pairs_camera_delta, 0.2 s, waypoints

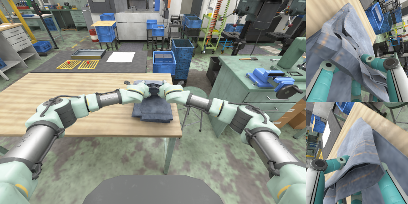R 64 -76 771, -13 -18 97, 5 98 19, 5, tips 0 -22 145, 5 -1 145, -5 1 145. L -52 -77 770, 13 -18 97, 4 -98 -19, 7, tips 0 18 146, 5 -6 141, -5 -6 142. Base. Head 0 43. Camera 642, 0 -73 -69

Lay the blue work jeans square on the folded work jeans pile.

R: position x=+1 y=+17 z=-1 rotation rx=+1.7 ry=-0.1 rz=+0.1 grip=+17 thumb thumb_x=+0 thumb_y=+21 thumb_z=-11 index index_x=-30 index_y=-13 index_z=-25 middle middle_x=+29 middle_y=-15 middle_z=-25 | L: position x=+1 y=+18 z=+0 rotation rx=+1.9 ry=+0.0 rz=+0.0 grip=+3 thumb thumb_x=+0 thumb_y=-24 thumb_z=-13 index index_x=-17 index_y=+14 index_z=-15 middle middle_x=+19 middle_y=+15 middle_z=-16 | base forward=+0 left=+0 turn_left=+0.0
